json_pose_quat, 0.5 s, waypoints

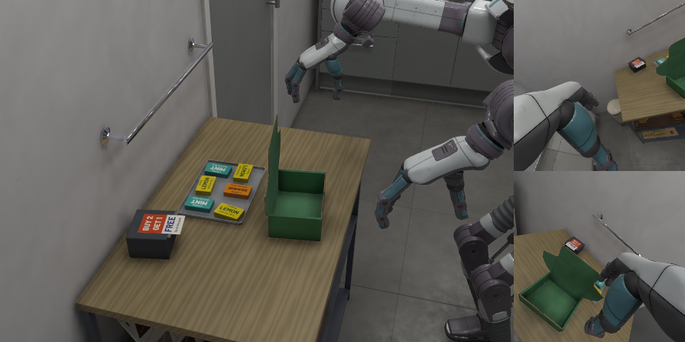R 682 7 344, -1 -1 -100, 100 -3 -1, 88, tips 22 4 153, 30 112 155, 6 112 154. L 556 611 426, 0 0 -100, -100 0 0, 119, tips 21 14 152, 30 -130 154, 6 -130 154. Base. Camera 862 1434 1128, -1 -81 -59, -100 3 -2
{"right": {"position": [0.682, 0.007, 0.344], "rotation": [0.002, -0.718, -0.696, 0.006], "gripper": 0.088, "thumb": [0.022, 0.004, 0.153], "index": [0.030, 0.112, 0.155], "middle": [0.006, 0.112, 0.154]}, "left": {"position": [0.556, 0.611, 0.426], "rotation": [0.001, 0.707, -0.707, 0.001], "gripper": 0.119, "thumb": [0.021, 0.014, 0.152], "index": [0.030, -0.130, 0.154], "middle": [0.006, -0.130, 0.154]}, "base": [0.000, 0.000, 0.000]}

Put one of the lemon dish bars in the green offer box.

{"right": {"position": [0.793, -0.043, 0.311], "rotation": [0.000, -0.707, -0.707, 0.001], "gripper": 0.057, "thumb": [0.022, 0.021, 0.153], "index": [0.030, 0.099, 0.155], "middle": [0.006, 0.100, 0.155]}, "left": {"position": [0.557, 0.612, 0.426], "rotation": [0.000, 0.707, -0.707, 0.000]}, "base": [0.000, 0.001, 0.000]}
